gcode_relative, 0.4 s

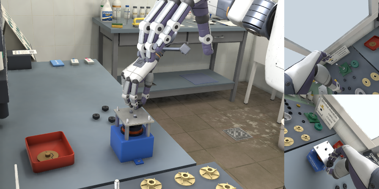R 482 -226 139, 0 0 -100, 91 41 0, 25, tips 15 27 124, 23 66 126, 6 67 125, -10 41 66, -21 40 59. L 572 116 391, 0 0 -100, -100 0 0, 96, tips 15 12 123, 21 -106 124, 4 -106 125, -13 -107 122, -28 -104 102. Base. Camera 819 528 505, -39 -84 -38, -92 39 6

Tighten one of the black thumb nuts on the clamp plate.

T1 G91 G1 X-0.4 Y0.0 Z0.3 A0.0 B0.0 C-3.9 S3.4
T1 M100 (thumb) 1.4 8.7 -3.0
T1 M100 (index) -0.1 -5.0 -1.2
T1 M100 (middle) 0.0 -4.4 -1.6
